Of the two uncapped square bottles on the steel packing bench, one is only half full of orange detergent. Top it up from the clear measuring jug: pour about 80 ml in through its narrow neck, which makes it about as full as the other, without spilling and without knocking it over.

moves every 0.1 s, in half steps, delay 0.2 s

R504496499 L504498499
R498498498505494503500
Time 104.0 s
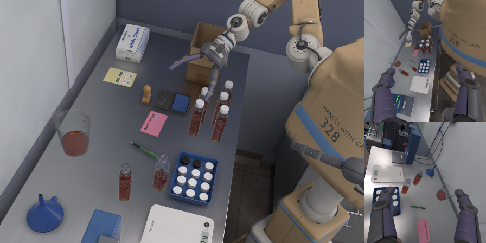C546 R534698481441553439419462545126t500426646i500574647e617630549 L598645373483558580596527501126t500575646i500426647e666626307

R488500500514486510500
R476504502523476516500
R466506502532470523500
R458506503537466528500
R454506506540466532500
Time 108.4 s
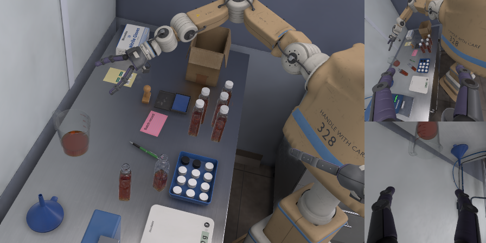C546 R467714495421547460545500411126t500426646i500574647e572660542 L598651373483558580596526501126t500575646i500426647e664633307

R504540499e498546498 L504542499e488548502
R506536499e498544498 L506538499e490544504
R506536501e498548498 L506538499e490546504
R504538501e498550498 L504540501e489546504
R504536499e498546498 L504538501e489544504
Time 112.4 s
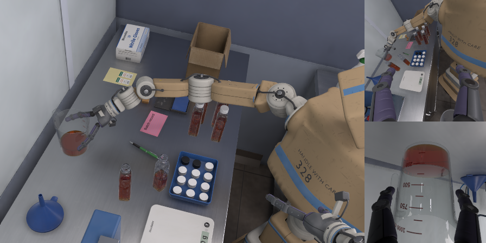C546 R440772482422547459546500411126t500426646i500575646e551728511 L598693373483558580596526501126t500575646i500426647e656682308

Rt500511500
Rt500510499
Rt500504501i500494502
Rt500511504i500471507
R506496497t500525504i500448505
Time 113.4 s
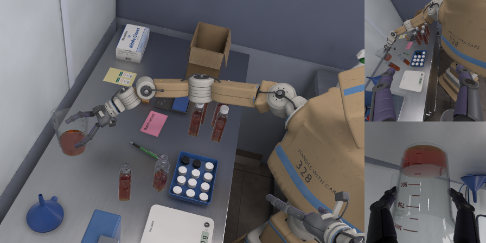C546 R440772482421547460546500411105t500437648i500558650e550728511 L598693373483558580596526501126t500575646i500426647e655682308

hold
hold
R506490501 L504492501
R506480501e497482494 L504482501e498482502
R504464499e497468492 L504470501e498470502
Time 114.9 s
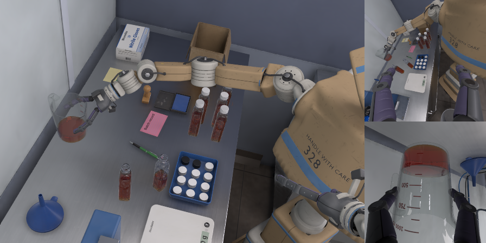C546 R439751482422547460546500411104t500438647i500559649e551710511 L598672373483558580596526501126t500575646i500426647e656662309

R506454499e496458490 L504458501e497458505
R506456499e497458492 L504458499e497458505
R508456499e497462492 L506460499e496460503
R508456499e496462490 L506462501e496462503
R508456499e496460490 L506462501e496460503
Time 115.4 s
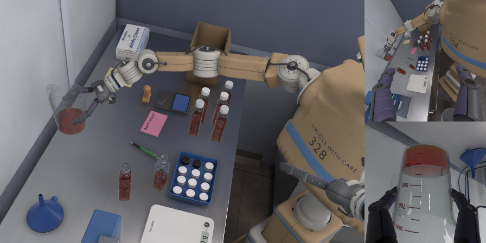C546 R439741482422547460546500411104t500438647i500559649e551699511 L598661373483558580596526501126t500575646i500426647e656651309

R508454499e497458492 L506458501e497458505
R508456499e497460492 L506460499e494458503
R506452499e496458490 L504458499e495458505
R506456499e496460490 L504460501e496460503
R508462499e496464489 L506466501e496466501
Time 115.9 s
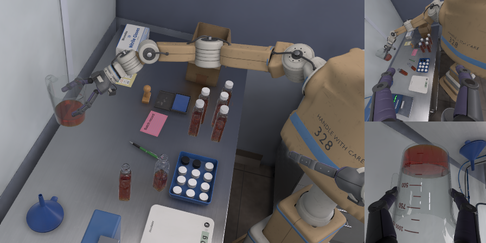C546 R440731482422547460546500411104t500438647i500559649e551689511 L598651373483558580596526501126t500575646i500426647e656641309

R508470499e496468487 L506476499e495474497
R508482499e495482485 L506488499e496486499
Re496494489
hold
hold
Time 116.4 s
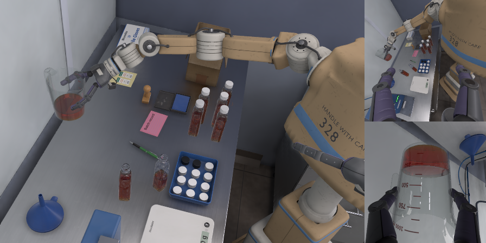C546 R439725482422547459546500411104t500438647i500559649e551680510 L598645373483558580596527501126t500575646i500426647e656634308

hold
R527498493503500506500
R550504485506500509500
R574506479511502514500
R587508473514502522500
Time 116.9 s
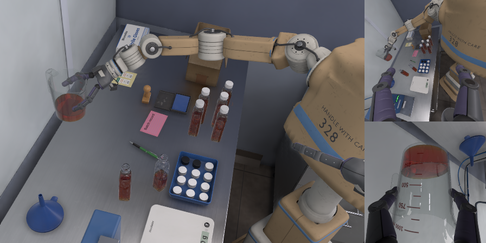C546 R442726481421546460546502411104t500438647i500559649e553682513 L598645373483558580596526501126t500575646i500426647e656634308

R592510466517502526500
R584508467516502524500
R578510468516502524500
R574510471517502526500t500540499i500455499
R571512474519502525500
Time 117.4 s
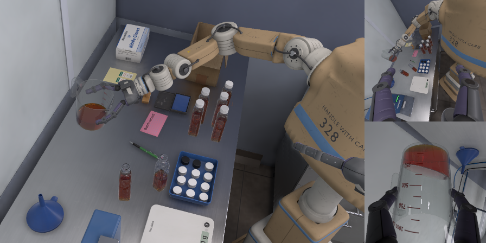C546 R463729475412536469541523411104t500438647i500559649e566686530 L598645373483558580596526501126t500575646i500426647e656634308

R569510476519502525500
R569508478516504524500
R567508478516504524500
R567510476519504525500
R567508476519504525500e526564463
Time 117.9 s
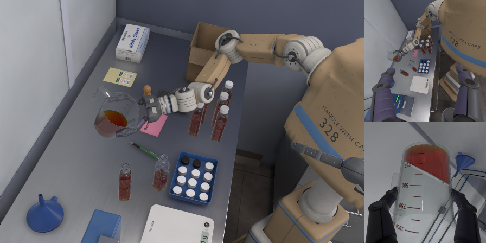C546 R481733469405521476531545416104t500438647i500560649e573695531 L598645373483558580596526501126t500575646i500426647e656634308

R563508479516504522500
R559506480516504520500
R554506483513502518500t500541498
R544504486511502514500
R536504488506502511500e529530481
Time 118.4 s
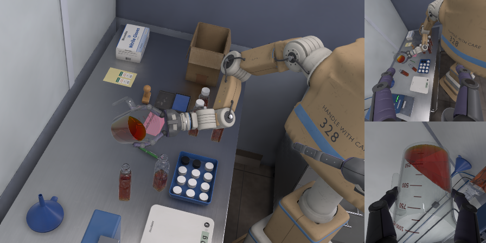C546 R497737463402507481519562424104t500439647i500560648e581710524 L598645373483558580596526501126t500575646i500426647e656634308

R525500492503500508500e526524487
R513498496503500504500
hold
hold
hold
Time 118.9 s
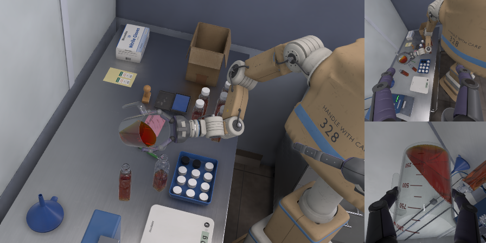C546 R503738461402501482514567427104t500439647i500560648e587717520 L598645373483558580596526501126t500575646i500426647e656634309

hold
hold
hold
hold
hold
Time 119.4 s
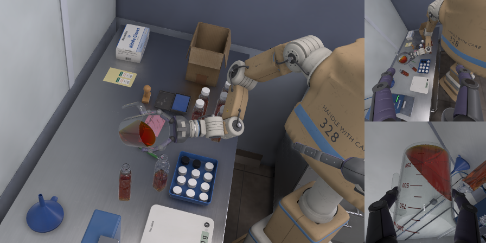C546 R503738461402501482514567427104t500439647i500560648e587717520 L598645373483558580596526501126t500575646i500426647e656634309

hold
R504496499503500504500
R504498497508498509500e509510492
R503498495510498512500
R505500495510500512500
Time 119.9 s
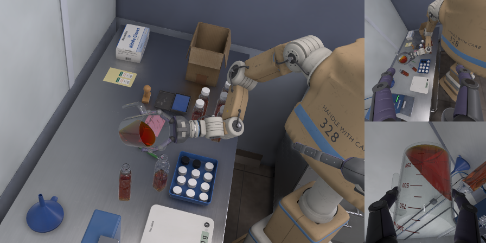C546 R503738461402500482513568428104t500439647i500560648e587717520 L598645373483558580596526501126t500575646i500426647e656634309

R504498497511500514500
R504500497513498514500
R504496497512498512500
R506494497510500510500
R506494497508500509500e512510488
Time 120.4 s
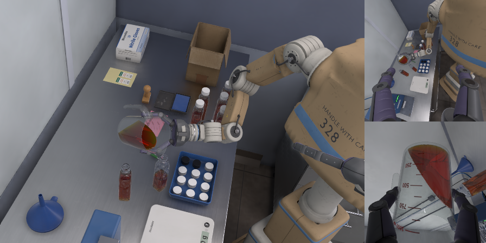C546 R503739460402491480506576435104t500439647i500560648e589720517 L598645373483558580596526501126t500575646i500426647e656634309

R506494497505500507500
R504494499505500507500
R504494499505500505500e508508490
R504496499503500504500e509508492
hold
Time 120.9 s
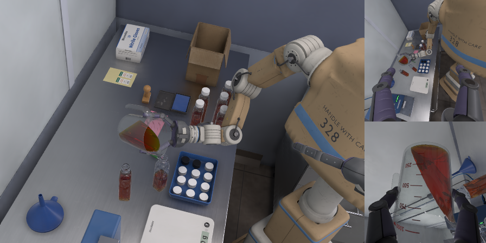C546 R504739460403485479500580440104t500439647i500561648e591721515 L598645373483558580596526501126t500575646i500426647e656634309

R504496499500500502500
R504494499
R504494499502500502500
hold
hold
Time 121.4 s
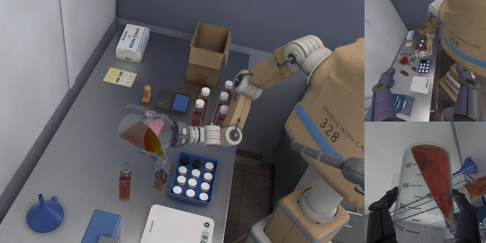C546 R504739460404484479499580441104t500439647i500561648e593722514 L598645373483558580596526501126t500575646i500426647e656634309

R502494500500500502500
hold
R504496499500500502500
R504496499502500502500
R504494499
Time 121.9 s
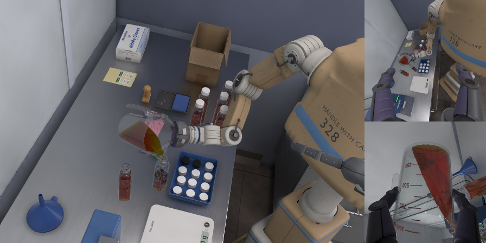C546 R504739460404483479499581441104t500439647i500561648e593722514 L598645373483558580596526501126t500575646i500426647e656634309

R504492499500500502500t500541498i500455499
hold
R502494500500500502500
hold
R504494499502500502500
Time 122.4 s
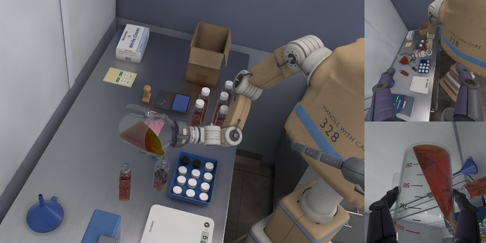C546 R504738460404483479498581442104t500440648i500562648e593722514 L598645373483558580596526501126t500575646i500426647e656634309

hold
hold
R502494500500500502500
hold
R504494499500500502500
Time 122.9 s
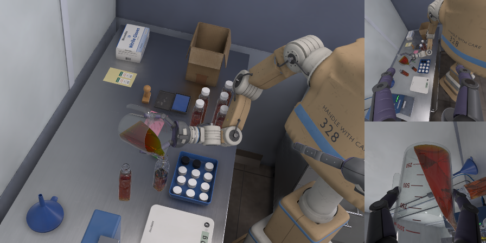C546 R504738460404482479498582443104t500441648i500562648e593722514 L598645373483558580596526501126t500575646i500426647e656634309

hold
hold
hold
hold
hold
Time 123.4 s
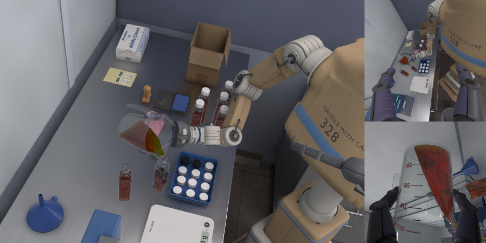C546 R504738460404482479497582443104t500441648i500562648e593722514 L598645373483558580596526501126t500575646i500426647e656634309

hold
hold
hold
hold
hold
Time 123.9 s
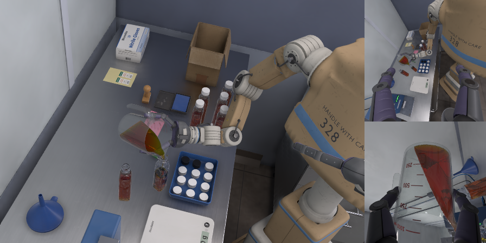C546 R504738460404482479497582443104t500441648i500562648e593722514 L598645373483558580596526501126t500575646i500426647e656634309

hold
hold
R502494500502500502500
hold
hold
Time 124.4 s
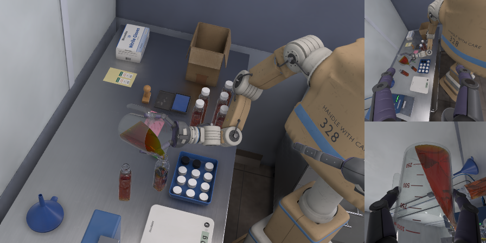C546 R504738460404482479497582443104t500441648i500562648e593722514 L598645373483558580596526501126t500575646i500426647e656634309

R504494499500500502500
Re511508494
hold
R504496499502500502500
hold
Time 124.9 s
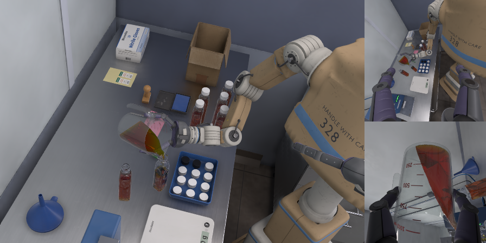C546 R504738459404481479496582444104t500441648i500562648e594723514 L598645373483558580596526501126t500575646i500426647e656634309

R502494500
R504494499500500502500
hold
R504494499
R502494500502500502500
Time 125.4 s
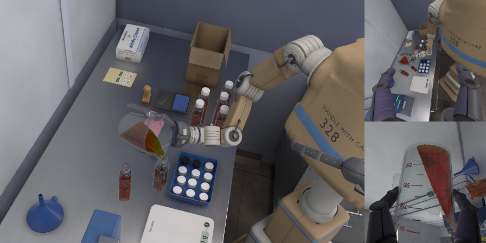C546 R504738459404480478496583444104t500441648i500562648e594723514 L598645373483558580596526501126t500575646i500426647e656634309

R502494500
hold
R504494499500500502500
hold
R504494499500500502500
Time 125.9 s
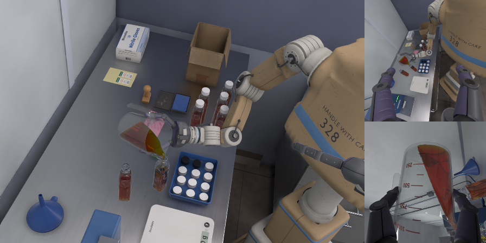C546 R504737459405480478495583445104t500441648i500562648e594723514 L598645373483558580596526501126t500575646i500426647e656634309

hold
hold
hold
hold
hold
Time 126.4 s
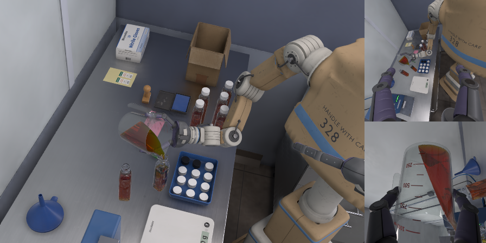C546 R504737459405479478494583445104t500441648i500562648e594723514 L598645373483558580596526501126t500575646i500426647e656634309

hold
hold
hold
hold
hold
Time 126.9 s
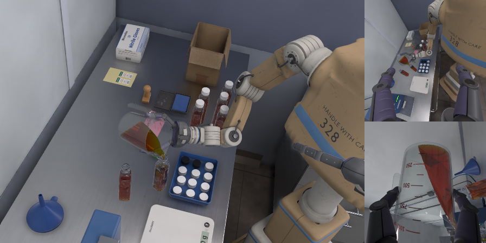C546 R504737459405479478494583445104t500441648i500562648e594723514 L598645373483558580596526501126t500575646i500426647e656634309

hold
hold
hold
R502494500502500502500
hold
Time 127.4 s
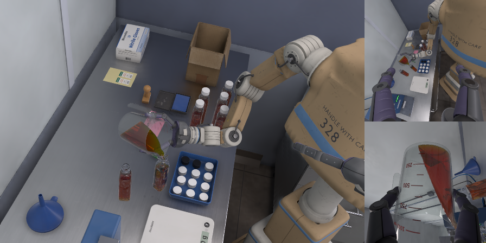C546 R504737459405479478494583445104t500441648i500562648e594723514 L598645373483558580596526501126t500575646i500426647e656634309

R504494499
R504494499500500502500
hold
R504494499500500502500
hold
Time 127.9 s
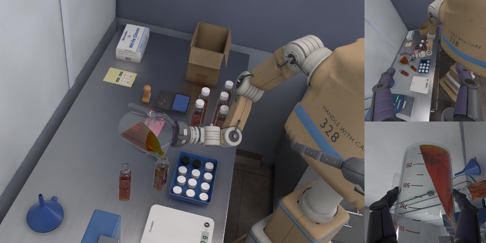C546 R505737459405479478494584446104t500441648i500562648e594723514 L598645373483558580596526501126t500575646i500426647e656634309

R504496499502500502500
hold
R502498500497500496500
R500502502492500491500
R499504504488500488500
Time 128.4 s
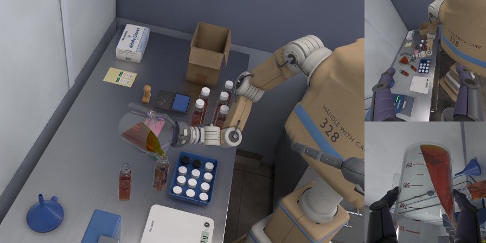C546 R505737459405478478493584447104t500441648i500562648e594723513 L598645373483558580596526501126t500575646i500426647e656634309

R499502504485500486500
R499500504483500483500
R498498502482500481500
R498496502485500482500
R496492503487500486500
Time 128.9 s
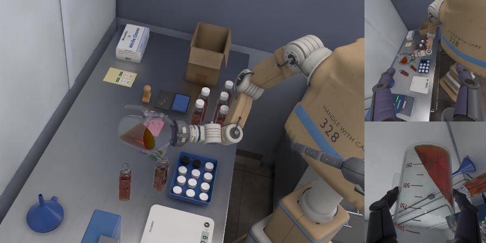C546 R504739460403489480504577436104t500441648i500562648e594722515 L598645373483558580596526501126t500575646i500426647e656634309

R477486510487500486500
R456482516487500484500
R439478523485498482500
R435478523482498479500
R435478523480496477500
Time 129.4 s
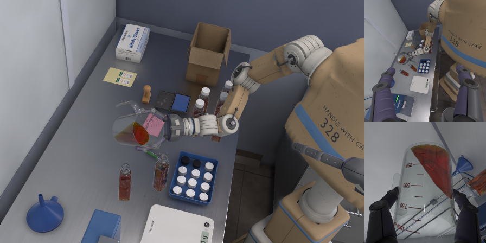C546 R496737463402501480516566427104t500441648i500562648e591718520 L598645373483558580596526501126t500575646i500426647e656634309

R439478521480496477500
R441476522481496475500
R443476522481496475500
R441478522482496477500
R441480522482496477500
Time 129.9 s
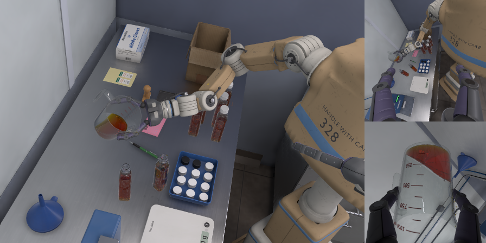C546 R478733468405519475531547417104t500441648i500562648e580706528 L598645373483558580596526501126t500575646i500426647e656634308

R439478523481496475500
R435476525481498473500
R434476528481498473500
R434476528481496475500
R435478525484496478500
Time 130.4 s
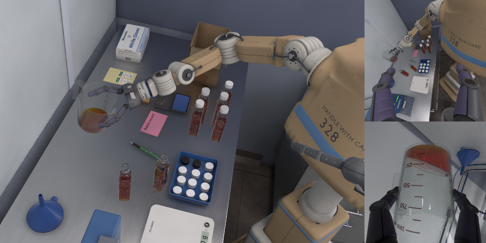C546 R461730474412535468541523412104t500441648i500562648e571695529 L598645373483558580596526501126t500575646i500426647e656634308

R439478523486498480500
R448480517489500484500
R460482513492500489500
R471486511495500493500
R483486507497500496500
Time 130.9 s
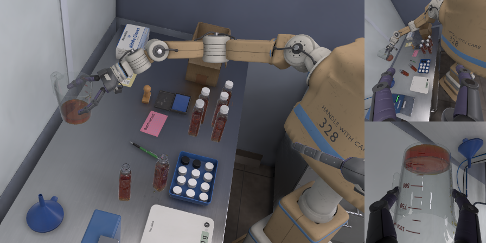C546 R444726480420545460546503411104t500440648i500562648e557688517 L598645373483558580596526501126t500575646i500426647e656634308

R494488503
hold
hold
hold
hold
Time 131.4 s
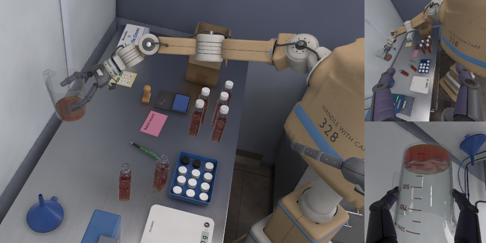C546 R439725482421547459546500411104t500441648i500562648e550682508 L598645373483558580596526501126t500575646i500426647e656634308

hold
hold
hold
hold
hold
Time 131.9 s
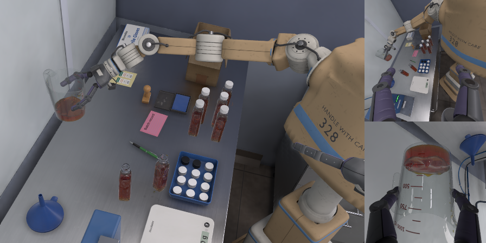C546 R439725482421547460546500411104t500441648i500562648e550682508 L598645373483558580596526501126t500575646i500426647e656634308

hold
hold
hold
hold
hold
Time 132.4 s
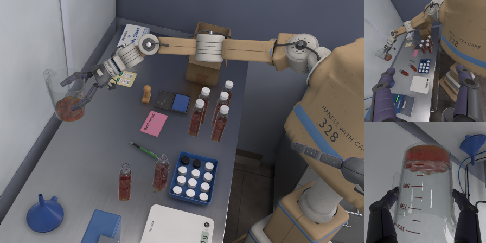C546 R439725482421547460546500411104t500441648i500562648e550682508 L598645373483558580596526501126t500575646i500426647e656634308

hold
hold
hold
hold
R508496499 L506502501
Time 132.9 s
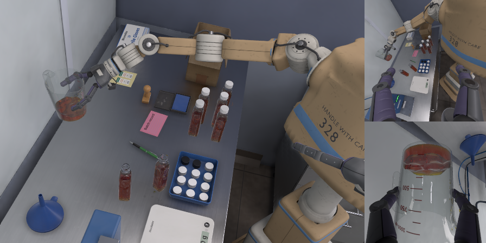C546 R439725482421547460546500411104t500441648i500561648e550682508 L598645373483558580596526501126t500575646i500426647e656634308

R508504499t500538497i500442493e497506492 L506510501e496510503
R510516498t500541495i500441492e497520494 L504522499e497520505
R508528499e497530494 L504532499e497530505
R508538499e495536493 L506540501e496540503
R508544501e494538489 L506548501e496548501
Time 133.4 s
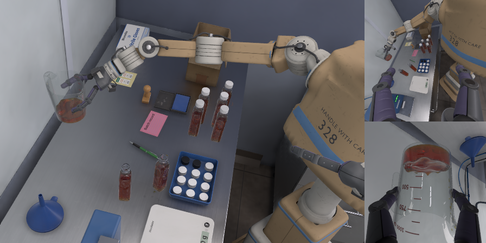C546 R440729482421547460546500411104t500440647i500560648e550684508 L598649373483558580596526501126t500575646i500426647e656637308

R508538499e496536490 L506542499e496542501
R508530497e495534493 L506536499e496534503
R508528499t500541496i500444492e497534494 L506534501e497534505
R508534501e497536494 L506538501e496538503
R508532501t500540496i500446492e497536494 L506536501e497536505
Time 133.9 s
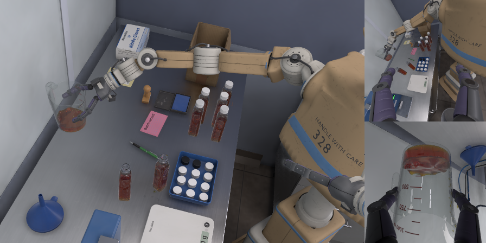C546 R439740482421547460546500411104t500440647i500560648e550694508 L598660373483558580596526501126t500575646i500426647e656648307

R508532499e497536494 L504536499e497536505
R508530499t500539497i500448494e497536494 L504534499e495534505
R508530499500500500500t500537497i500451495e497536494 L506536501e497536505
R508532499t500536498i500453496e495538495 L506538501e496538503
R508536499t500534498i500455496e497540492 L506540499e496540503
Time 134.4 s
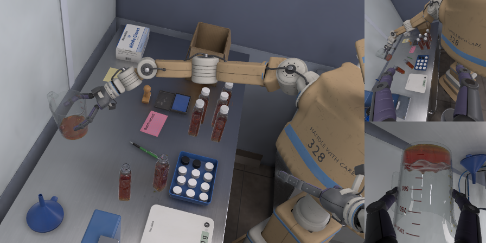C546 R439750482421547459546500411104t500440646i500560647e550705508 L598670373483558580596526501126t500575646i500426647e656658307

R506536501t500532498i500457497e497538492 L504538499e494540503
R508536499t500530499i500460498e497540494 L504540501e494540503
R506532499t500528499i500462499e497538496 L504538501e496538503
R508532499t500527500i500465500e497540496 L506538501e496538503
R508532499t500524500i500468501e497540496 L506536499e496538503
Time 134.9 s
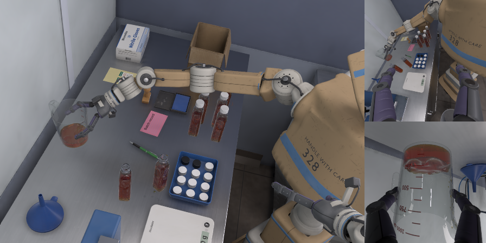C546 R439761482422547459546500411104t500440646i500561647e550715508 L598681373483558580596526501126t500575646i500426647e656669307

R508538499t500523500i500470501e497542496 L506540499e496542503
R506532499t500522500i500471501e498540498 L504536499e495538505
R506520499e498536502 L504526501e495528507
R508508499i500470501e498524498 L506514501
Rt500523501i500469501e497508494
